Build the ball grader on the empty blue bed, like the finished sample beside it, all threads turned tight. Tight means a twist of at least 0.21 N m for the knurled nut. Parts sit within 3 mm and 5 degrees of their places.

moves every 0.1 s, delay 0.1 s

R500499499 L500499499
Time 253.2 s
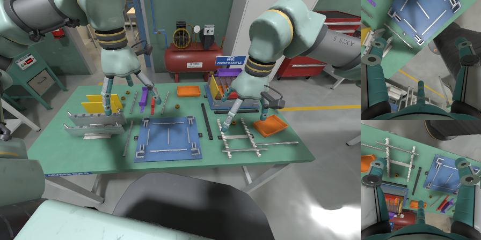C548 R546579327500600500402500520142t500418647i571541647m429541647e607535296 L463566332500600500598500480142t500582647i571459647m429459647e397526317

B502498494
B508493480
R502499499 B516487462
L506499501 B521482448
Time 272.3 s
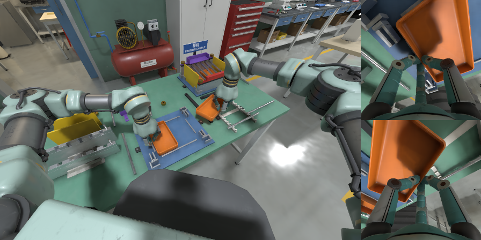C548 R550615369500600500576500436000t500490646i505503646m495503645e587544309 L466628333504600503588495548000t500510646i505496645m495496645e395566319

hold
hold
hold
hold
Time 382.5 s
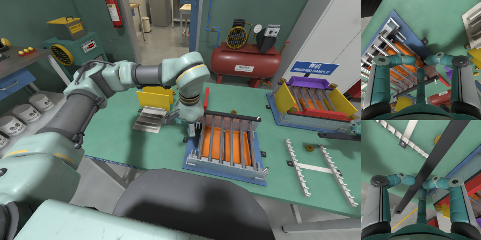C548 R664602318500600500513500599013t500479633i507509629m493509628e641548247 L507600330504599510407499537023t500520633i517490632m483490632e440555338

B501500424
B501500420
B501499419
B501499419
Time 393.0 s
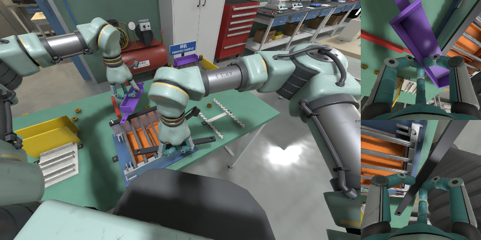C548 R489602307501600500534500406013t500480633i507509629m493509628e556536314 L443594367500600500597500474001t500512632i505497633m495497632e394535317

R482514498500489501500 L524493488500556500500
R494507499 L523496489500552500500
R500501500501499501500 L518503490500541499500
R501499499 L512509493500527499500
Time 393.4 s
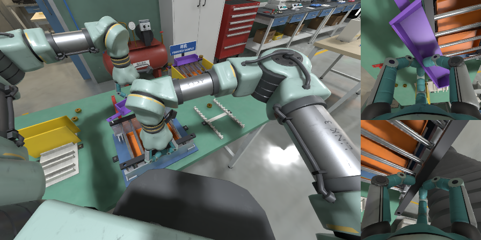C548 R482606306500600500548500412013t500480633i507509629m493509628e551538315 L451593364500600500563500422001t500512632i505497633m495497632e397532319

L506509495500515499500
L503504497500506500500
hold
hold
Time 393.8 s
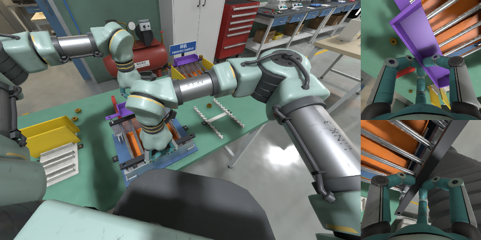C548 R482606306500600500548500412013t500480633i507509629m493509628e551538314 L453596362501600500548499412000t500512632i505497633m495497632e397533319

hold
hold
L500498499
R502499499
R503499499
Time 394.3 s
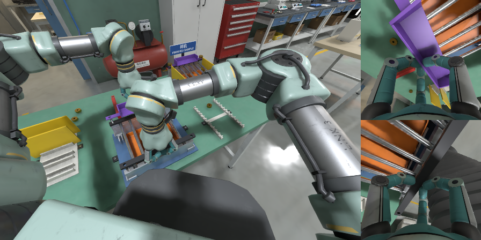C548 R482606306500600500547500412013t500480633i507509629m493509628e551538315 L453596363500600500548500412000t500512632i505497633m495497632e397533319

hold
R502499498
hold
hold
hold
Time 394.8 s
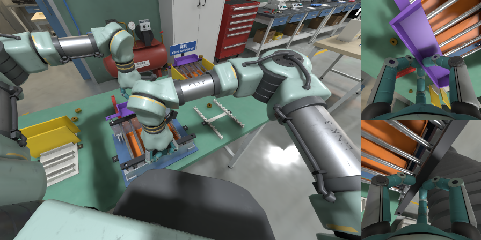C548 R482607306500600500547500412013t500480633i507509629m493509628e552538315 L453596363500600500548500412000t500512632i505497633m495497632e397533319

R498499499500500496500
R495499500500500493500
R495499500
hold
hold
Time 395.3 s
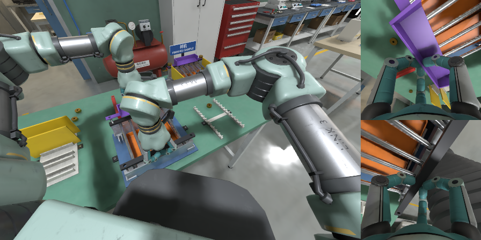C548 R481607307506600500547497412013t500480633i507509629m493509628e547537314 L453596363500600500548500412000t500512632i505497633m495497632e397533319

hold
hold
R500501499500499500500 L501497499502500501500
R500503500 L500498499503500502500
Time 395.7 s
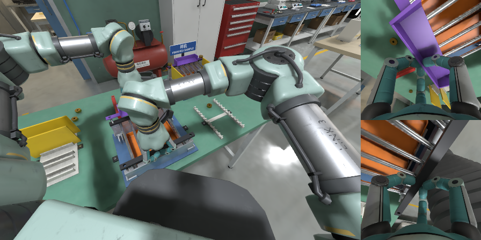C548 R481607307506600500547497412013t500480633i507509629m493509628e546537314 L453596363500600500548500412000t500512632i505497633m495497632e397533319

R500505500 L500500499
R500505500 L500502499
R501506499 L501503499
R501506499 L501504499
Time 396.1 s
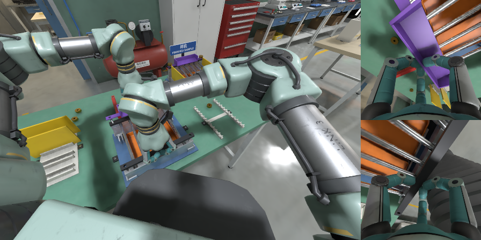C548 R481609307506600500548497412013t500480633i507509629m493509628e546538314 L452597363499600502548503412000t500512632i505497633m495497632e397534319

R501505498 L501505498
R500505498 L500505498
R500505498 L500504498
R501506499 L501504498
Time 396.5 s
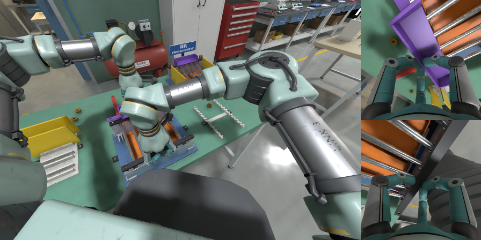C548 R481611307506600500548497412013t500480633i507509629m493509628e546539314 L452599363499600502548503412000t500512632i505497633m495496632e397535319

R501505499 L501504499
R501505499 L501504499
R501505499 L501504499
R501506499 L501504498
